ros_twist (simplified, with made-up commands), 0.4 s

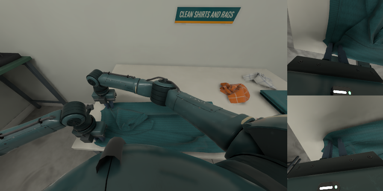R 502 89 815, 0 -4 -100, -24 -97 4, 18. L 319 135 816, -1 -5 -100, -26 -96 6, 18. Base. Head -14 46. Camera 106 -20 1276, 68 -17 -72, -25 -97 0

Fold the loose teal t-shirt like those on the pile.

right_twist: {linear: {x: -0.002, y: -0.014, z: 0.000}, angular: {x: 0.00, y: 0.00, z: -0.01}}
right_gripper: {position: 0.007}
left_twist: {linear: {x: -0.004, y: -0.014, z: 0.000}, angular: {x: 0.00, y: 0.01, z: 0.00}}
left_gripper: {position: 0.007}
cmd_vel: {linear: {x: 0.000, y: 0.000}, angular: {z: 0.000}}
head: {pan: 0.00, tilt: 0.00}
